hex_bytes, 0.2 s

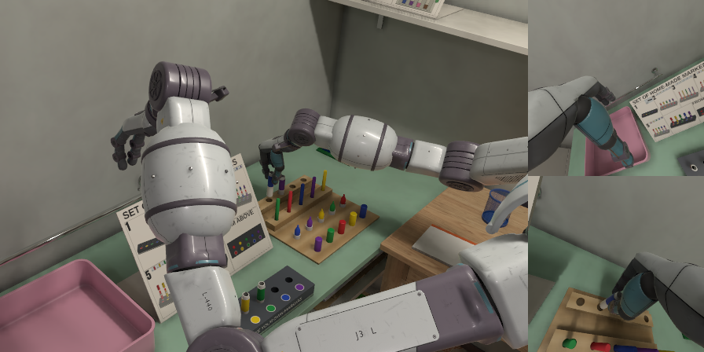R 75 926 1450, 1 100 0, -57 0 82, 5, tips 21 38 153, 24 72 155, 9 54 84. L -192 585 908, 0 100 0, 77 0 -64, 119, tips 22 14 152, 30 -130 154, 6 -130 154. Base. Camera 1050, 3 54 84, 100 -6 0

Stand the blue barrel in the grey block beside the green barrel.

7FA8017D4800800800FFF8008008008008008008018017D7800800800800800800000800800800800800800800800800800800800
